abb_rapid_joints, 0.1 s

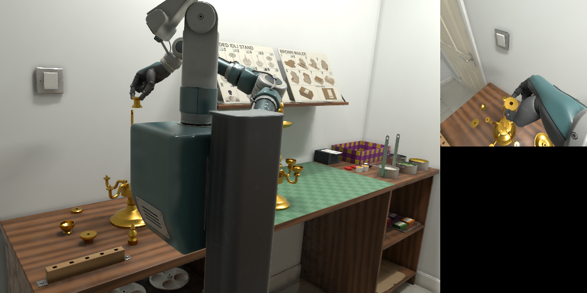R joints 122 51 -96 83 120 -67 29, 584 -137 439, -14 49 -86, 96 27 -1, 16, tips 16 26 124, 15 68 125, 6 45 62, -10 43 56, -22 41 51. Torso joints 678. Base. Camera -525 414 534, 75 -63 -21, -63 -77 5
MoveAbsJ [122.2,51.1,-95.7,82.7,120.3,-66.9,28.7], vmax, fine, tool0;
g_MoveTo 16.1;
Set_thumb [15.9,25.6,124.1];
Set_index [15.0,68.0,124.9];
Set_middle [6.3,45.4,62.4];
Set_ring [-10.4,43.0,55.7];
Set_little [-21.9,41.5,51.2];
Set_torso [678.3];
Set_base [0.0,0.0,0.0];

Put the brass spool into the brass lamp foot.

MoveAbsJ [122.0,50.9,-95.6,85.0,119.2,-65.2,31.0], vmax, fine, tool0;
g_MoveTo 1.2;
Set_thumb [18.1,45.4,118.2];
Set_index [18.3,48.3,119.1];
Set_middle [6.4,44.5,63.0];
Set_ring [-10.7,42.6,55.9];
Set_little [-21.2,40.6,52.1];
Set_base [0.0,-0.1,0.0];
